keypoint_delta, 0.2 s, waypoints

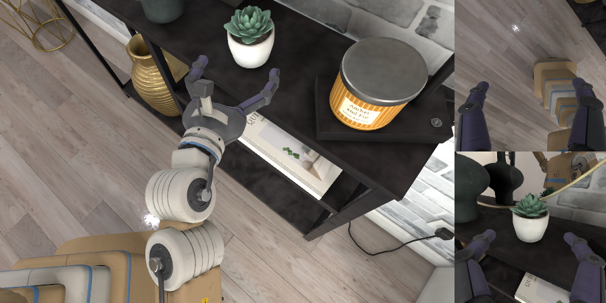R -21 377 305, 30 17 94, 95 -1 -30, 108, tips 0 -63 146, 0 62 147. L -817 240 305, 0 100 -3, 100 0 7, 126, tips 0 75 146, 0 -74 147. Camera 1253, -9 92 38, 100 10 0

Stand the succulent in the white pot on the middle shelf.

R508504525495499501503499498t500499501i500500500 L500500500
